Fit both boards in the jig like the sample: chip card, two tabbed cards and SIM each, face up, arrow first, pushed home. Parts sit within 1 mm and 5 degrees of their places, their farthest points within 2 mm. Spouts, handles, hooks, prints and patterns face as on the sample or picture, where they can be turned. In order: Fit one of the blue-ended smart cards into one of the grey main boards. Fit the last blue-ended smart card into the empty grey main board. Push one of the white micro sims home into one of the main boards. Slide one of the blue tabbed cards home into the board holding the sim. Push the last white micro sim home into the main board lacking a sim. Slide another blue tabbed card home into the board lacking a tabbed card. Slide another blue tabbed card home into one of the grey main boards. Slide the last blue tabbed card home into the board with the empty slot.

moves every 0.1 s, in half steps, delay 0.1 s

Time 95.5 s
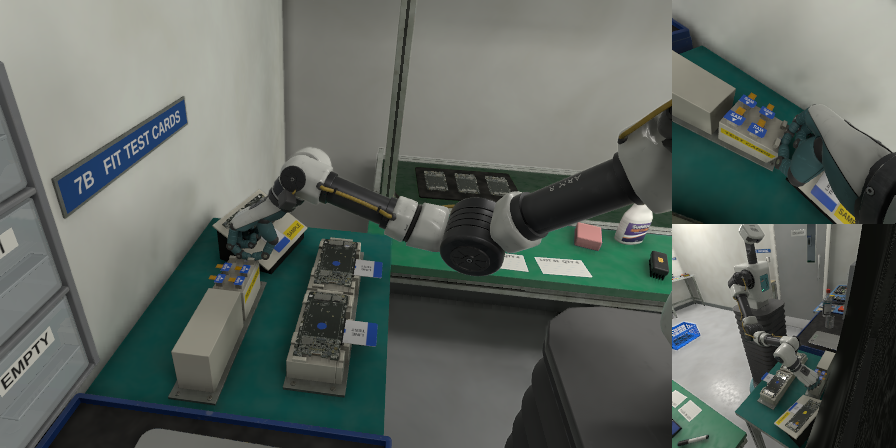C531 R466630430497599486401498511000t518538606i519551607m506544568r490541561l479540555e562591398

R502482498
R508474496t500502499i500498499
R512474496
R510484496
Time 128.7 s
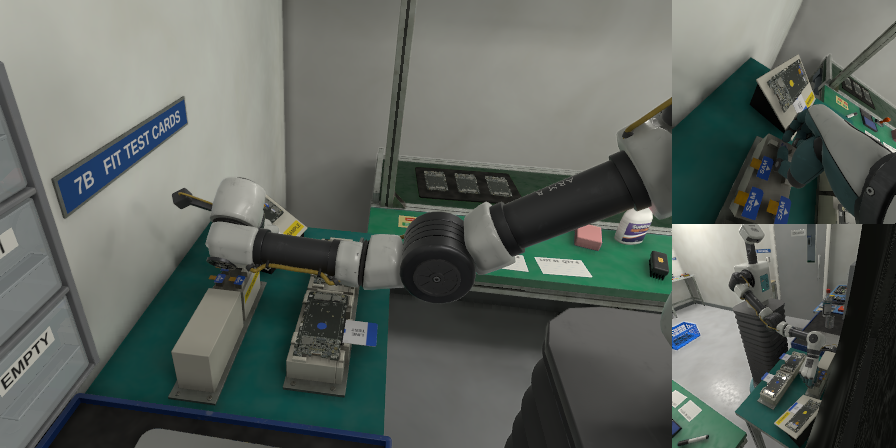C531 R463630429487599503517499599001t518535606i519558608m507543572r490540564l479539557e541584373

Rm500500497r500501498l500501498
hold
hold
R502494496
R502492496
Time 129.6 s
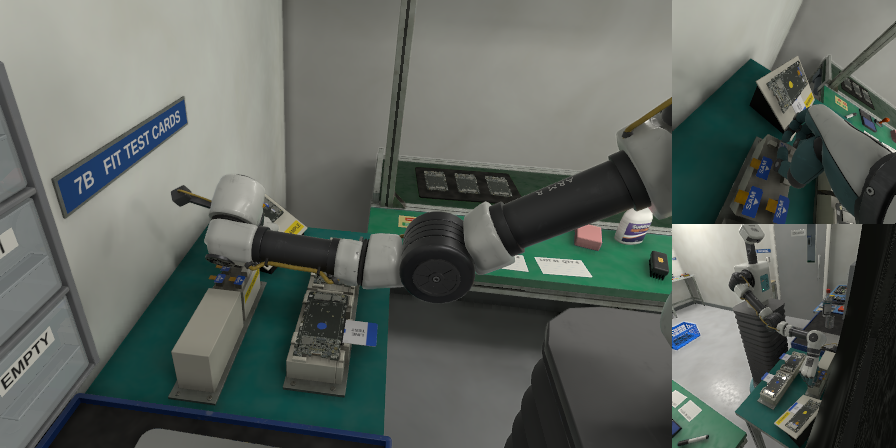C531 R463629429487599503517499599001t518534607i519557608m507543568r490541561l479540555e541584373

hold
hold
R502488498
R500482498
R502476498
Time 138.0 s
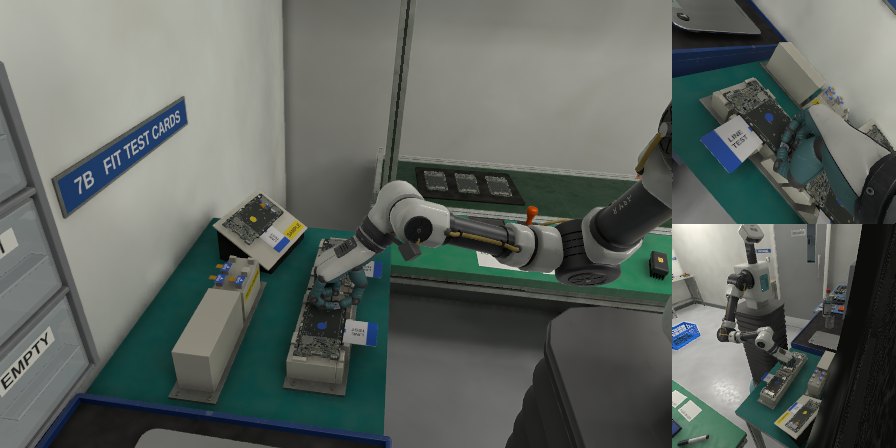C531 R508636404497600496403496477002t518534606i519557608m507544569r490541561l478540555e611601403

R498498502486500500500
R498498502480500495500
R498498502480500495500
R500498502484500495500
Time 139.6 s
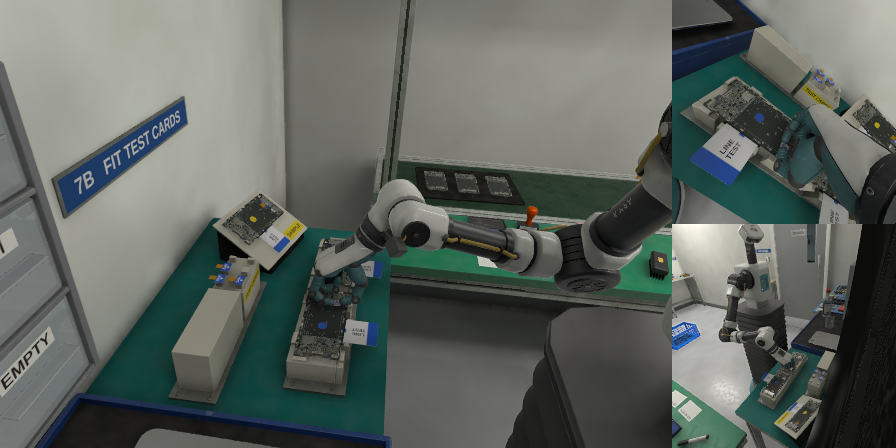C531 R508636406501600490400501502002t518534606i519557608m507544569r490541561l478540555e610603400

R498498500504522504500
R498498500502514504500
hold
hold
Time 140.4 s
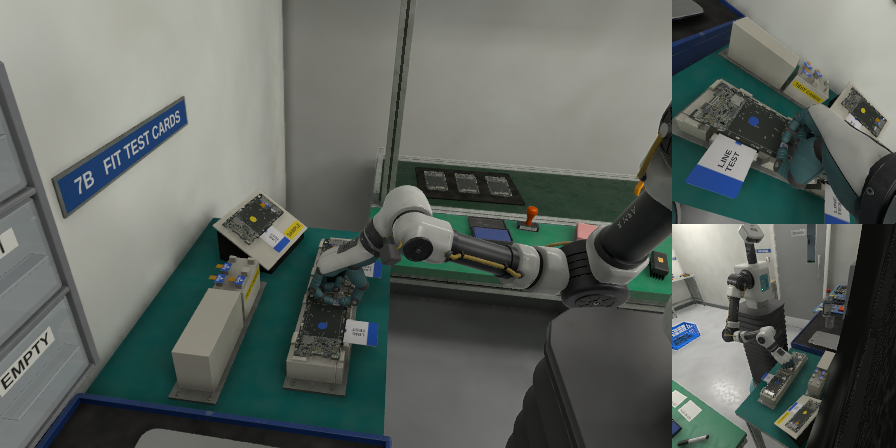C531 R508636406497600492401499517002t518534606i519557608m507544569r490541561l478540555e610606395

Rt500497500
Rt500500499
Rt500501500
R500496496496496500500
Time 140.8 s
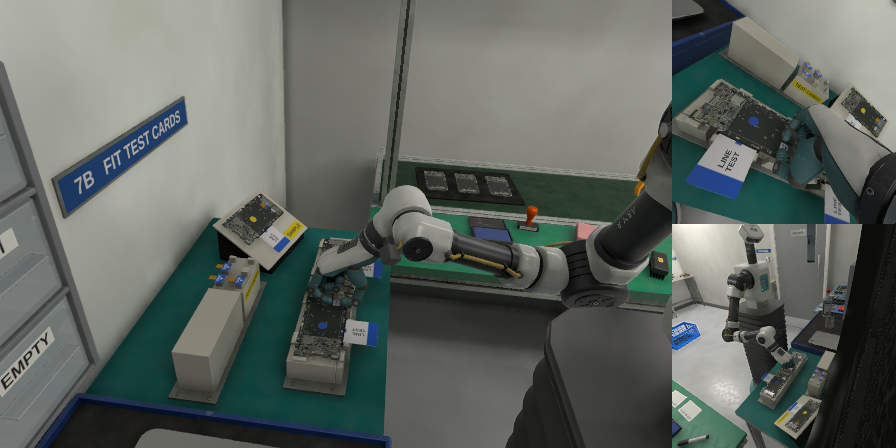C531 R508636406497600492401499517005t518532606i519559608m507544569r490541561l478540555e610606395

R500496494488492500500
R500496492490492500500i499502500m500500501r500500501l500500501
R500498490m500500503r500500502l500500502
R498496486m500499504
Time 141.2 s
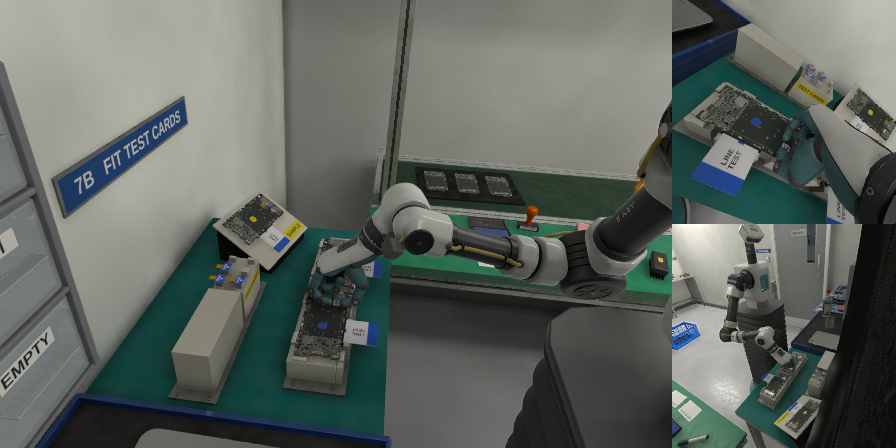C531 R508636405498599487401500512005t518533607i519560608m507544569r490541561l478540555e611604399

R500496486m500500504r500500502l500500502
R506496490i500499500r500500502
R510500494l500500502
R510500496r500500502
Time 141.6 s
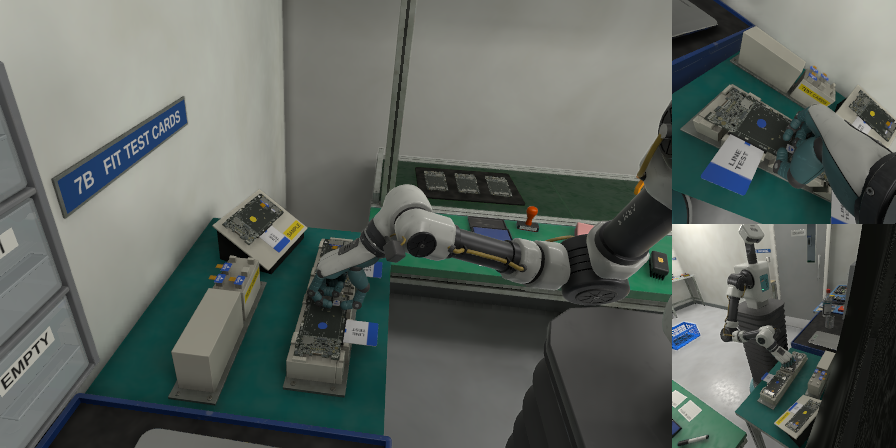C531 R509636403498599487401500512005t518533607i518561608m507544573r490541564l478540558e611605397

R508500498r500499501
Rm500500501r500499501l501499501
R500498502r500499501
R500498504
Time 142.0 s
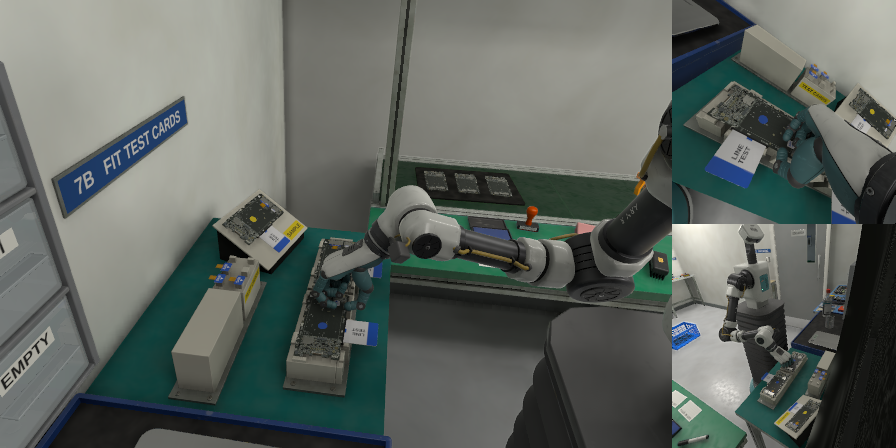C531 R510636403498599487401500512005t518533607i518560608m507544574r490541566l478540559e613604398

R500498504
R500498504
R500498506
R500498506
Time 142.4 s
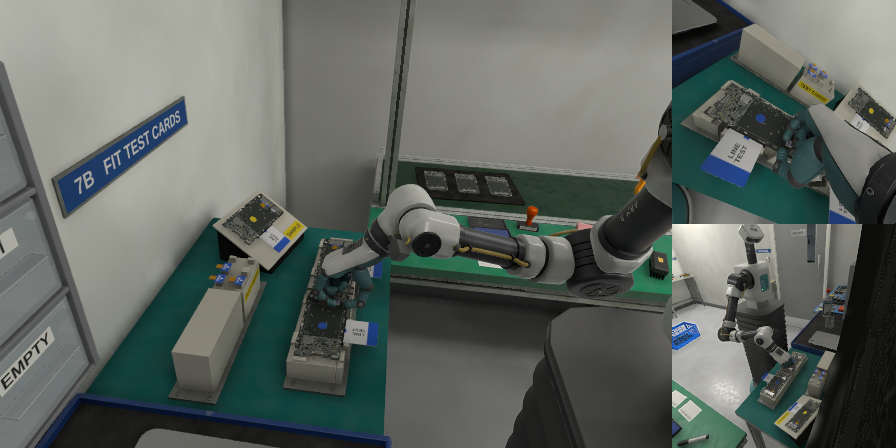C531 R510636404498599487401500512004t518533607i518560608m507544574r490540566l479539560e614603399

R500498506
R502500506
R502500506t498501500
R502500508
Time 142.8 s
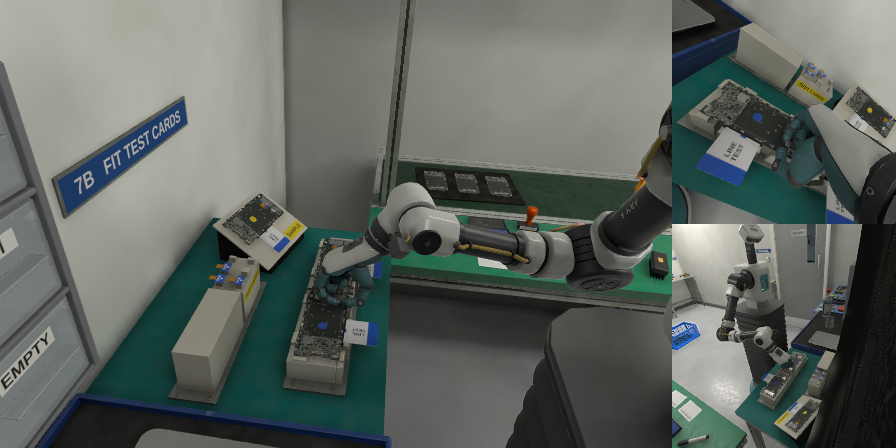C531 R511636406498599486401500512004t520533606i518560608m507544574r490540566l479539560e614602401

Rt497500500
Rt498499500
hold
Ri500501500
Rt499497501i499503500
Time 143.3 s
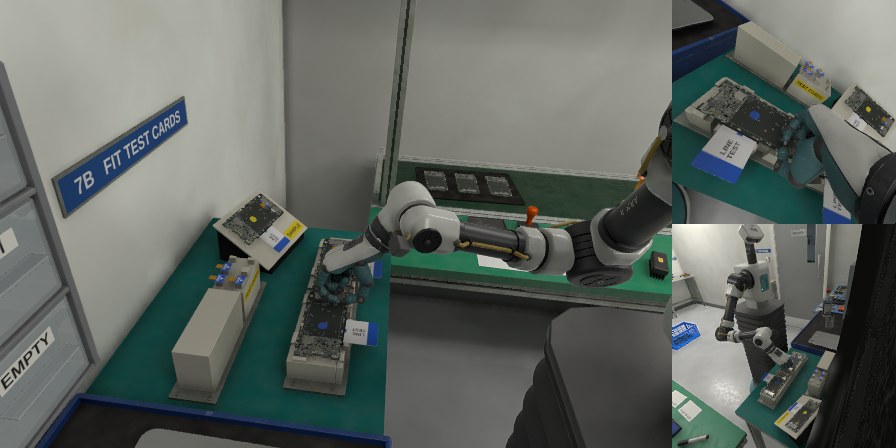C531 R511636407498599487401500512004t517534606i518560608m507544574r490540566l479539560e615601403

R498498492t500497501
R498496490i499503500
R498494490t501498501
R498490492i500500499
R498482498i500499500
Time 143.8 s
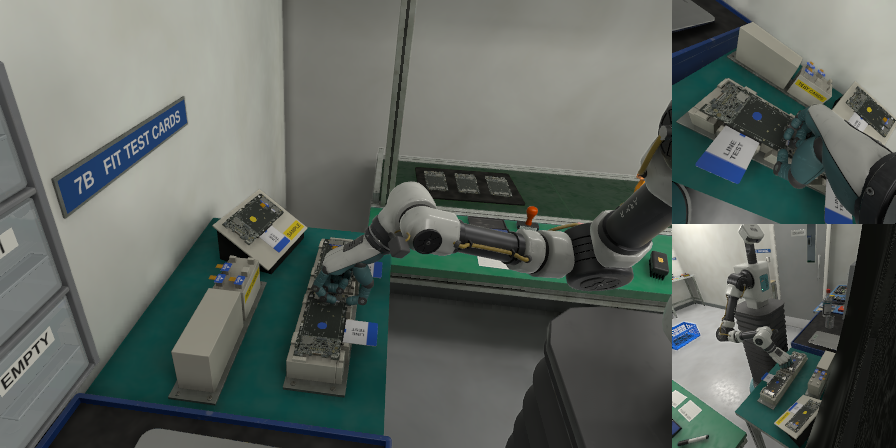C531 R511636406498599487401500512008t516531607i518563608m507544574r490540566l479539560e614602402

R500480504t501501500
R500486504
R500494500
hold
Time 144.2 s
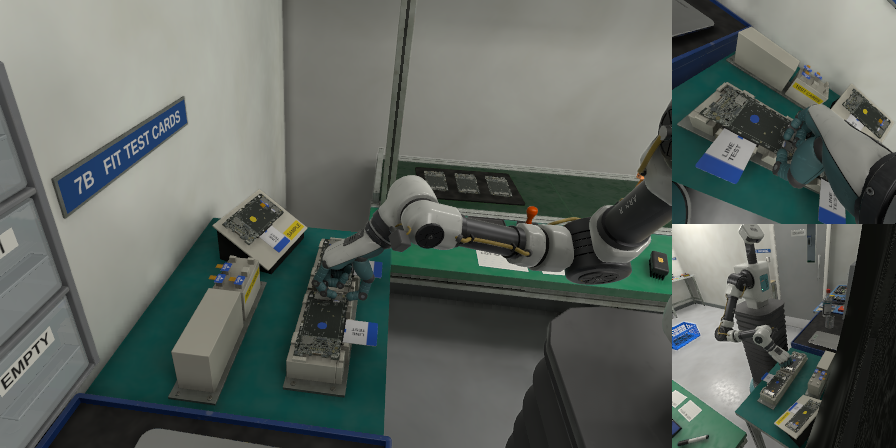C531 R511633406498599487401500512007t517531607i518563608m507544574r490540566l479539560e614600404

hold
R472474501500524500500
R444454504502550502500
R428448502504566502500
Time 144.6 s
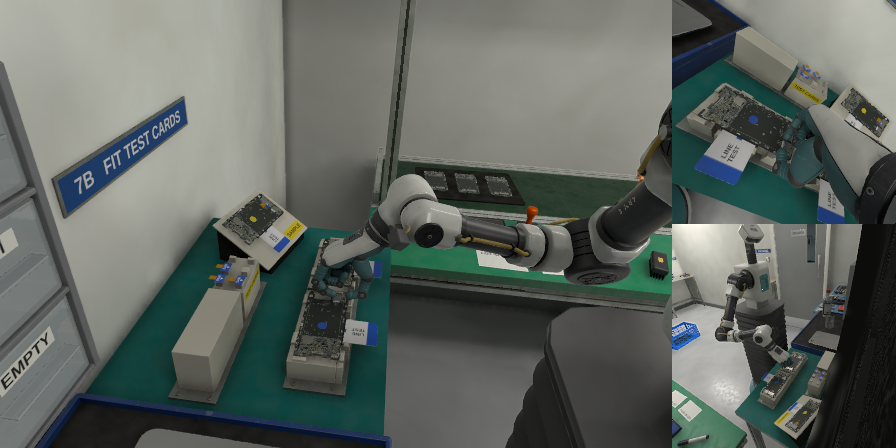C531 R509631407497599487402500518007t518532607i518562608m507544574r490540566l479539560e612602402

R428458500504570502500
R430468500504572502500
R436480502504574502500
R440486502504574502500
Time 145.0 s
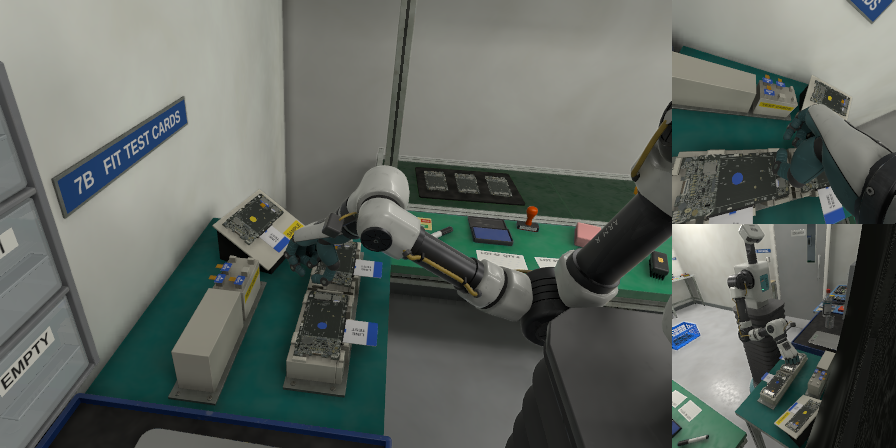C531 R494623408490599492422497563007t518532607i518562608m507544574r490540566l479539560e587611377

R438486500504576504500
R436486498504576504500
R436486498504574502500
R436494500504564502500
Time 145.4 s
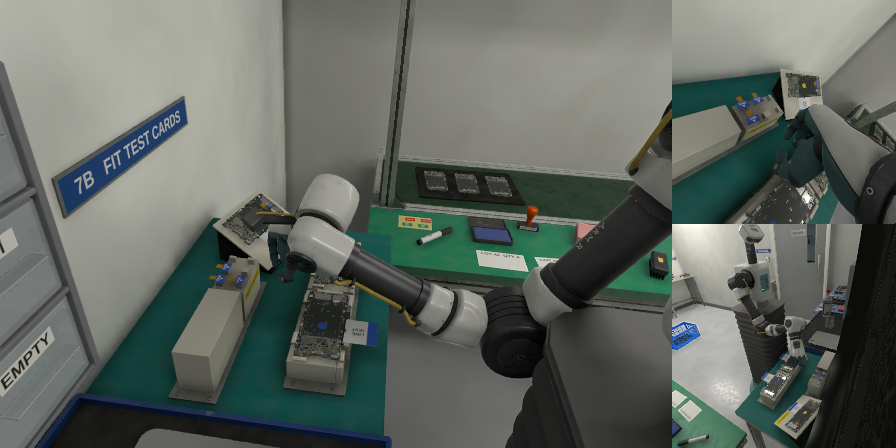C531 R481621409486599500466495594007t518532607i518562608m507544574r490540566l479539560e566606362

R434504502504556502500
R442512500504546502500
R462516499502530502500
R482518499502514502500
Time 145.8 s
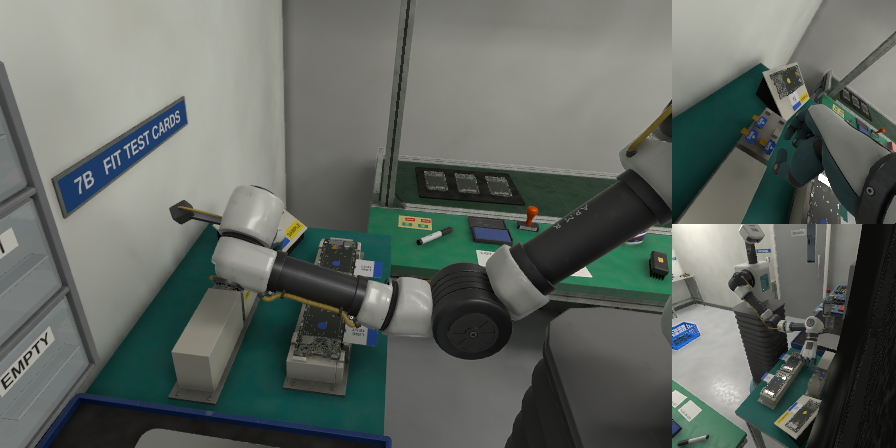C531 R467622410486599508507493599007t518532607i518562608m507544574r490540566l479539560e548594359

R496510498500506500500
R502500498500502500500
hold
hold
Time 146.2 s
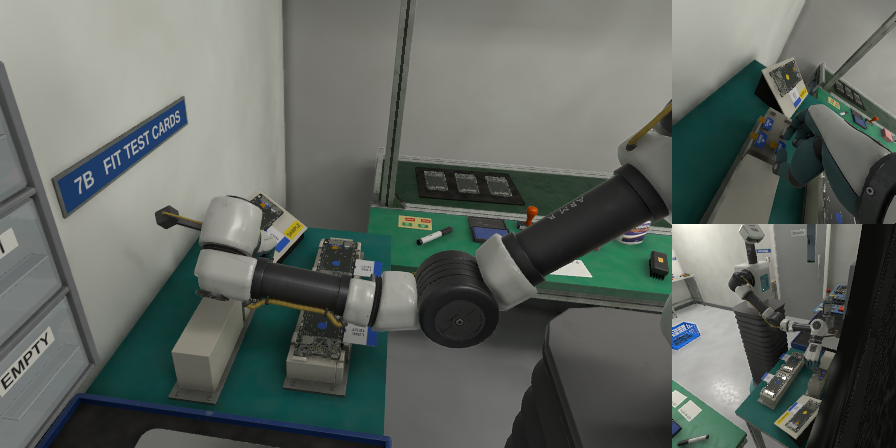C531 R465624410487599510514492599007t518532607i518562608m507544574r490540566l479539560e545591359

R500498498
hold
R498498498
R494500500
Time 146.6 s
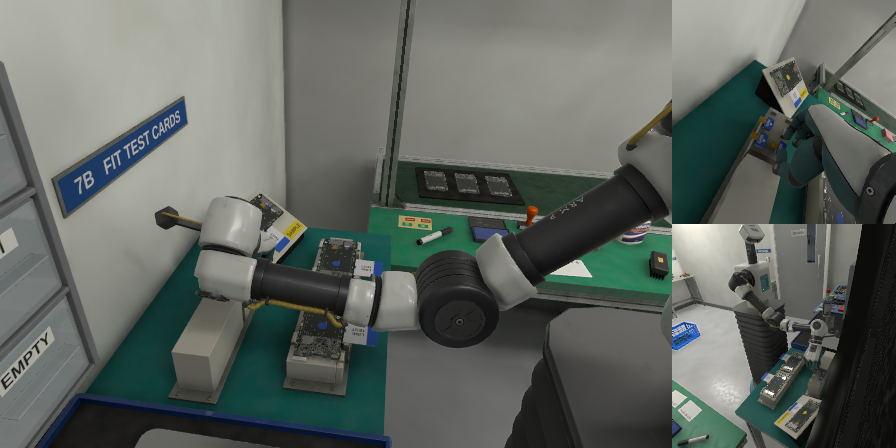C531 R464625410487599510514492599007t518532607i518562608m507544574r490540566l479539560e545590359

R490504500
R488508500
R490510500
R496506500
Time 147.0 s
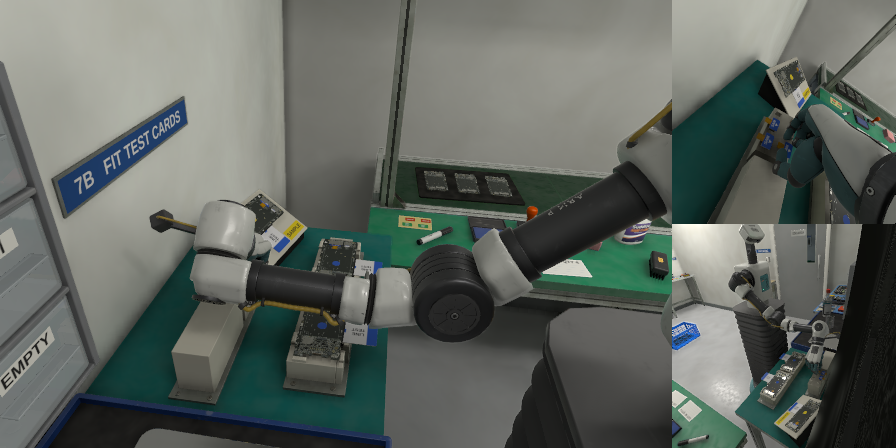C531 R462627410487599510514492599007t518532607i518562608m507544574r490540566l479539560e543589360

R500500498
R502498498
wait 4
Rt499500499
R504496498
hold
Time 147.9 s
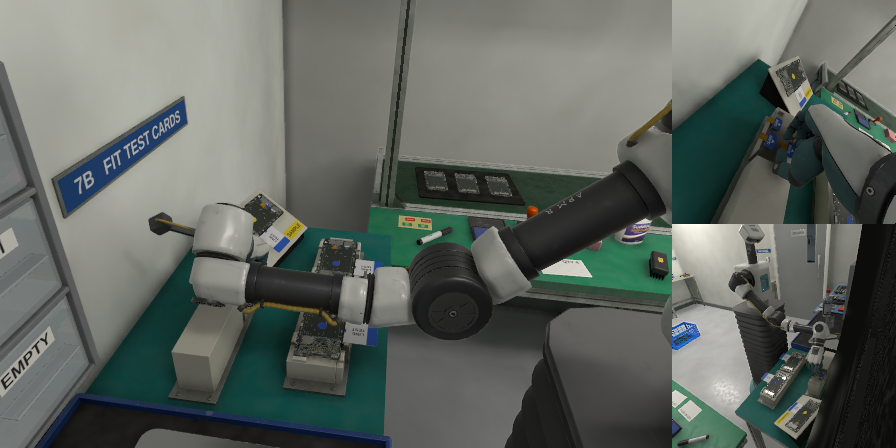C531 R462628410487599510514492599007t518532606i518562608m507544574r490540566l479539560e543588360

Rt500499500
hold
Rt500502501i500498500
Rt500504500i500495500
Rt500504500
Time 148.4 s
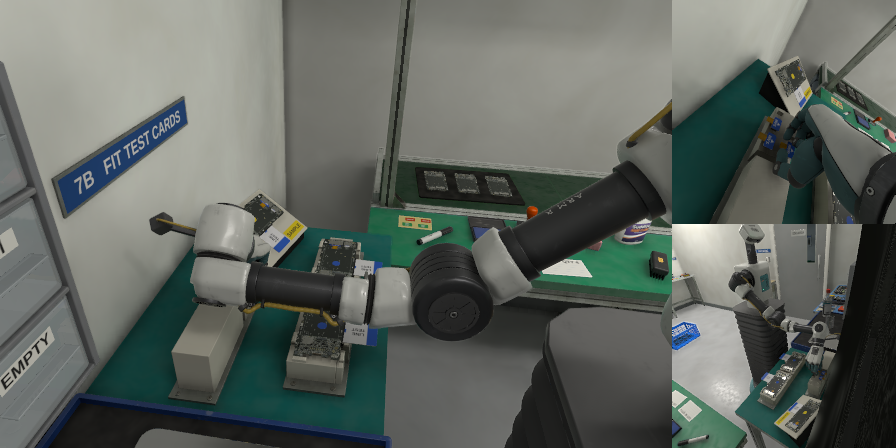C531 R462628410487599510514492599007t517532606i518562608m507544574r490540566l479539560e543588360

Rt500503500i500495500
Rt500502500i500495500
Rt500502500i501495500
Rt500497500i501495500
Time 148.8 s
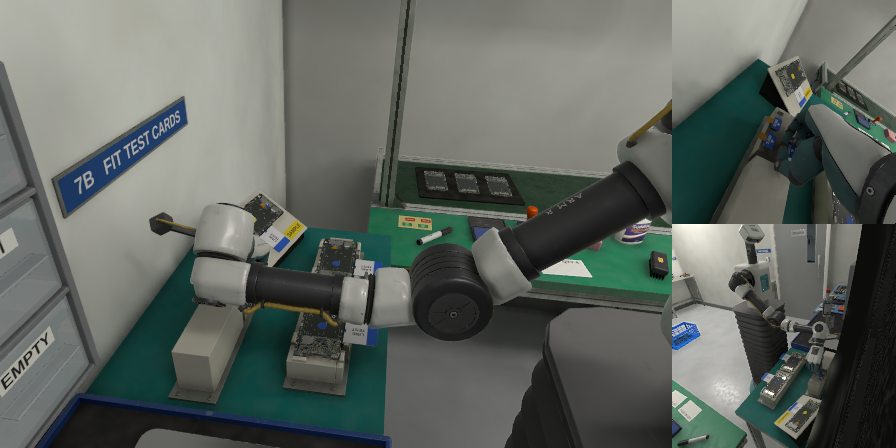C531 R462628410487599510514492599000t517536607i519556608m507544574r490540566l479539560e543588360

Rt500500499i500498499m500500499r500500499l500500499
Rm500500497r500500498l500500498
Rt501504499i500499499r500500497
Rm500500497l500500498
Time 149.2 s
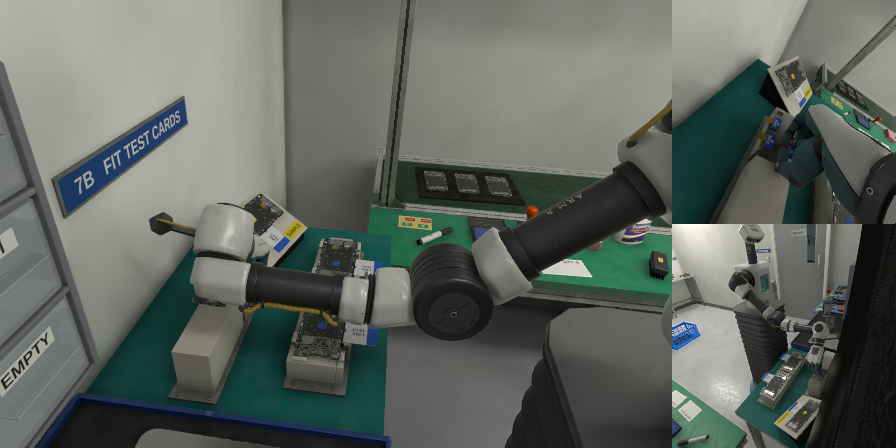C531 R462627410487599510514492599000t517534606i519554608m507544573r490540565l479539558e543588360

hold
Rm500500498r500501498l500501498
hold
hold
R502486498
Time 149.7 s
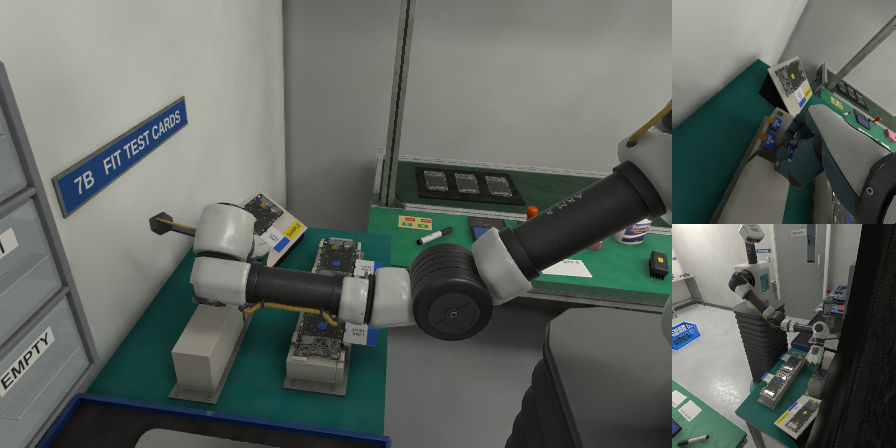C531 R462627410487599510514492599000t518535607i519554608m507544570r490541562l478540556e543588360

R504476496500496500500
R518470493500478500500
R536472491500460500500
R550476490502444502500
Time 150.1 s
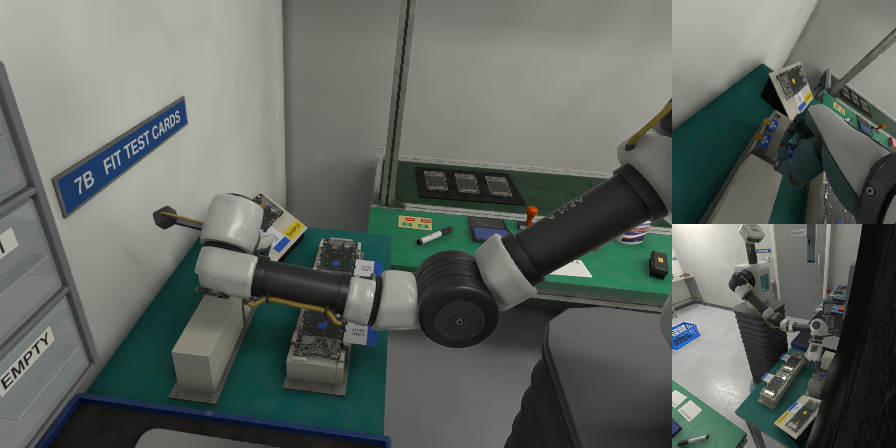C531 R464623409486599508503493600000t518535607i519554609m507544570r490541562l478540556e545591360

R554476490502436502500
R554484488502430502500
R550492488502426502500
R546502490502424502500
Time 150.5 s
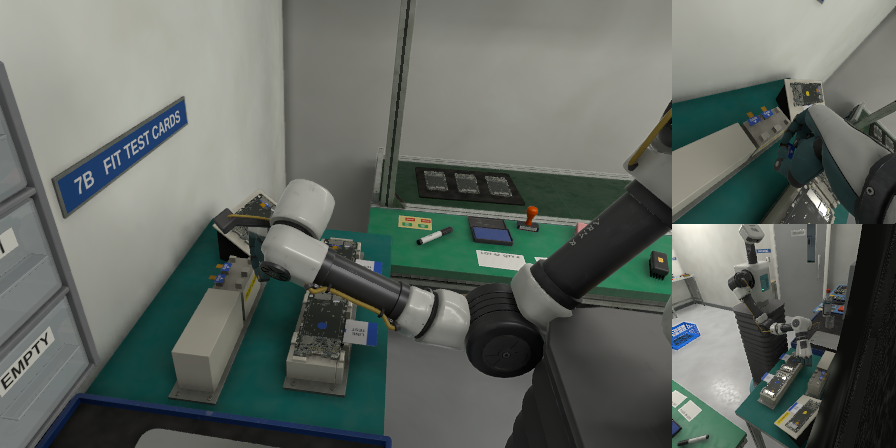C531 R475620407482598501457491590000t518535607i519554609m507544570r490541562l478540556e562604360

R546504490502422500500
R548506488502422500500
R546506488502422502500
R546506488500422502500
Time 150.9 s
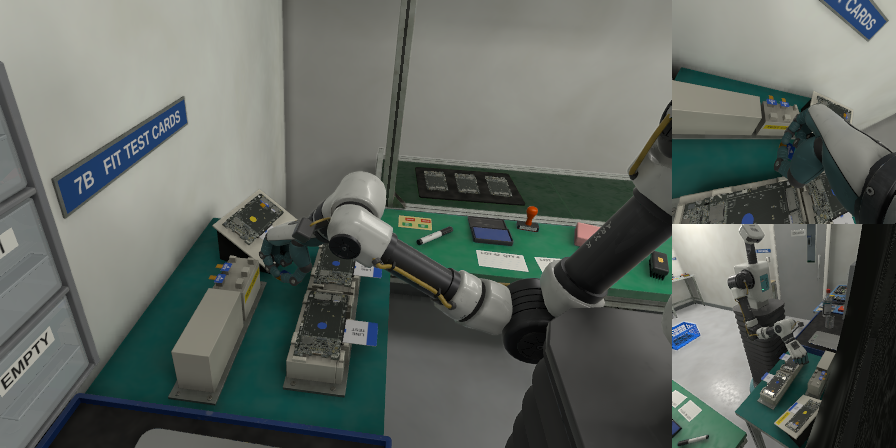C531 R485622405483598493416490553000t518535607i519554609m507544570r490541562l478540556e580611372

R548508488500420500500
R555520486500422500500
R565542484500424502500
R559554484500440502500
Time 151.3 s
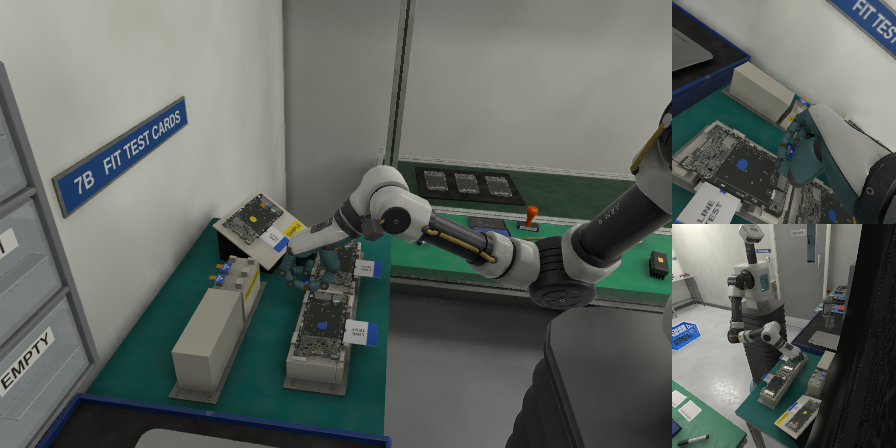C531 R496626402489598486401489499000t518535607i519554609m507544570r490541562l478540556e598606396

R534548491498468500500
R510532496498490498500
R500516498
R498502500500500500500
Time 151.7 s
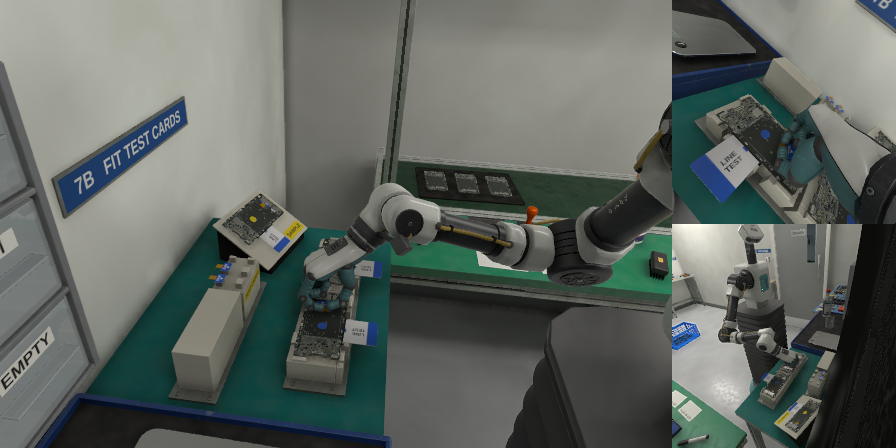C531 R502635400492598483403488477000t518535607i519554609m507544570r490541562l478540556e607601404

hold
hold
hold
hold
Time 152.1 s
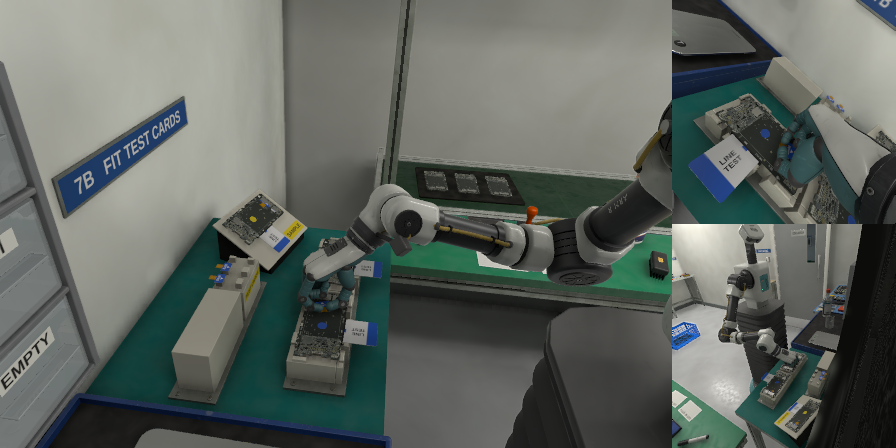C531 R502635401492598483403488477000t518535607i519554609m507544570r490541562l478540556e607601404

R498498498
hold
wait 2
R500498500502496502500
R500500504504488506500
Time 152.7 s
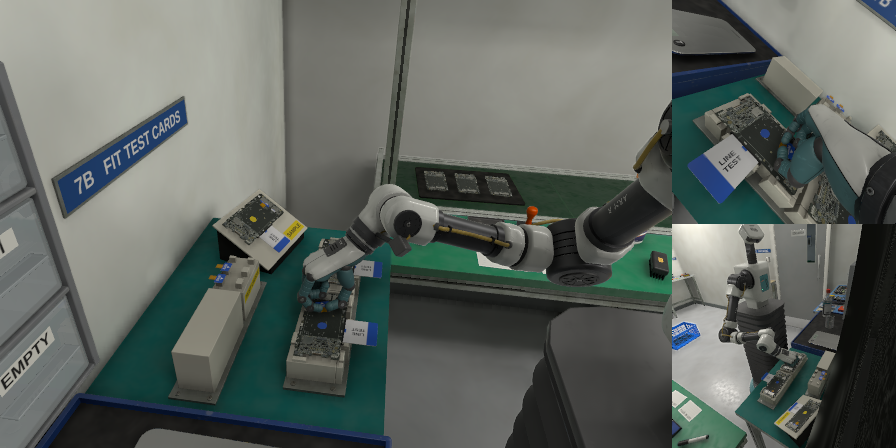C531 R502635401492598483403488478000t518535607i519554609m507544570r490541562l478540556e607601404

R500502506498486504500
R500502508484490499500
R500498508478496495500
R500498504490500496500
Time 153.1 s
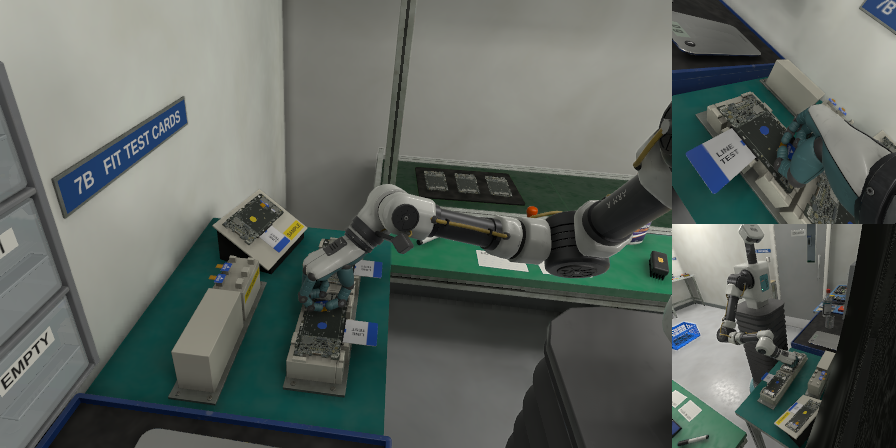C531 R502636402491597479406485471000t518536606i519554609m507544570r490541562l478540556e607598408

R502498500502502498500
R502498498504504498500t499501500i501497498
R502498498504508496500
R500498498504514496500
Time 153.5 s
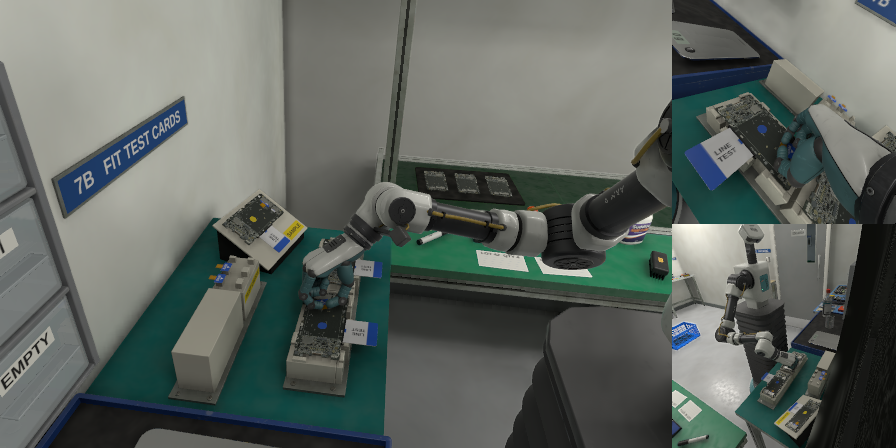C531 R502636403493597476405486472000t518536606i519554609m507544570r490541562l478540556e607597409

R498498498502518496500
R498498498500522498500
R498498500500524500500
R498500500500526498500
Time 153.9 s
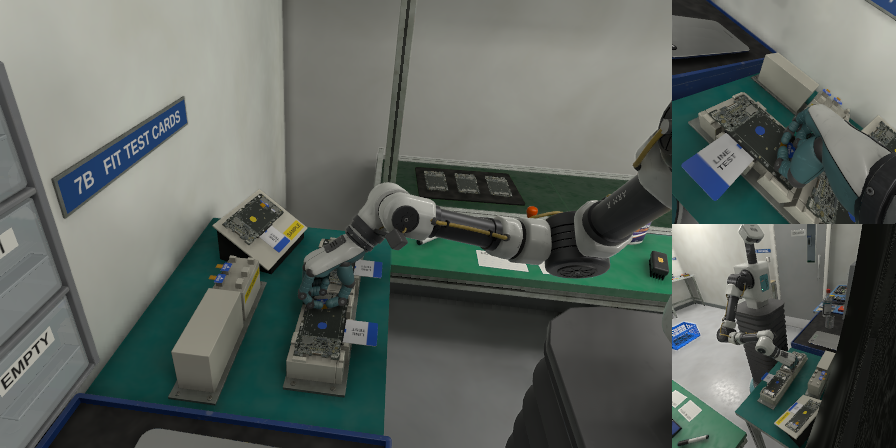C531 R502636403493597478402489484000t517535607i519554609m507544569r490541562l478540556e608600406

R498500500502526498500
R498498500500526498500
R498498502500522498500
R496500504500518498500
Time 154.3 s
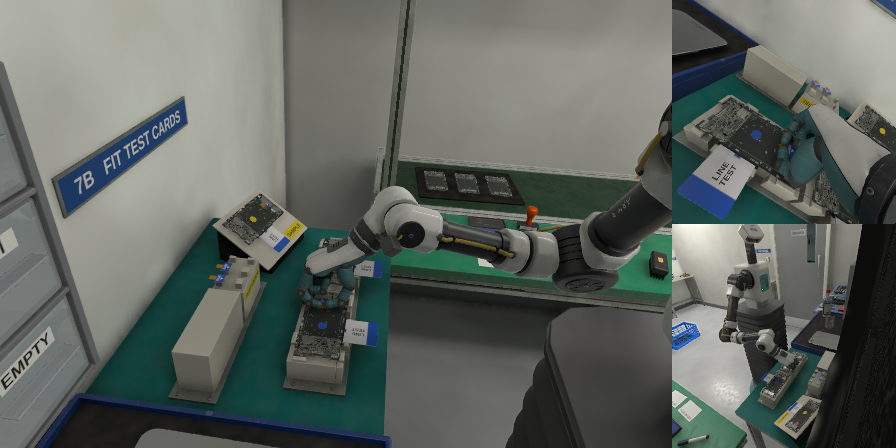C531 R502636403490597480401490503000t517535607i519554608m507544569r490541562l478540556e609603401

R496500504500514498500
hold
hold
hold
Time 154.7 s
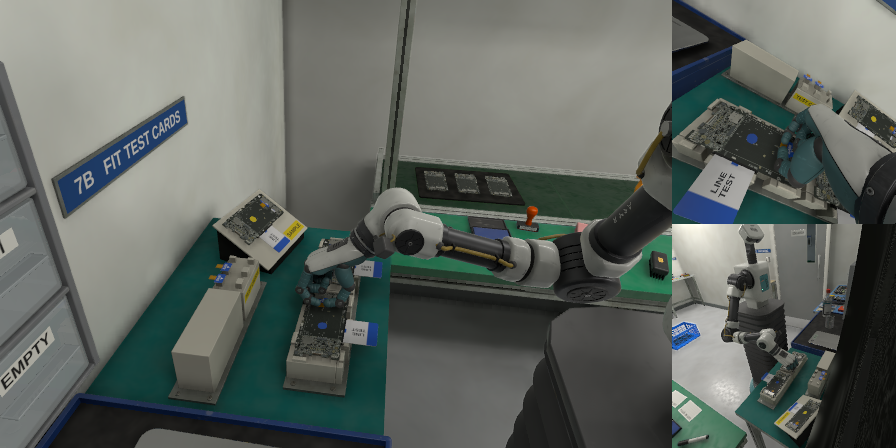C531 R501636404489598481401492513000t517535607i519554608m507544569r490541562l478540556e608605398

R500498498
R498498496
R498498494
R498498492
R496498490
